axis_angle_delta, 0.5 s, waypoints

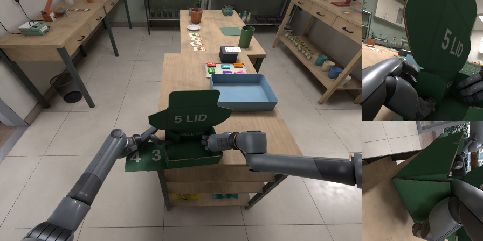R 549 -142 806, 65 2 -76, -10 99 -6, 22, tips 17 27 123, 25 65 124, 6 67 125, -14 67 121. L 566 46 823, -5 -88 -47, -89 25 -38, 31, tips 25 -31 121, 27 -80 125, 6 -79 125, -15 -73 121. Base. Head 0 49. Camera 126 1 1439, 66 0 -75, 0 -100 0

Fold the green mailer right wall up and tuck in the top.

right position: 0.1 -0.2 -1.0; rotation: 0.07 -0.99 0.10 1.6; gripper: 2.4; thumb: 0.0 0.1 0.0; index: 0.0 0.3 0.0; middle: 0.0 0.0 0.0; ring: 0.0 0.0 0.0
left position: -1.4 1.9 0.6; rotation: -0.43 0.69 0.58 19.9; gripper: 5.3; thumb: -0.7 2.0 0.3; index: 0.0 -0.2 0.0; middle: 0.0 -0.3 0.0; ring: -0.1 -1.0 0.0
base: 0.0 0.0 0.0
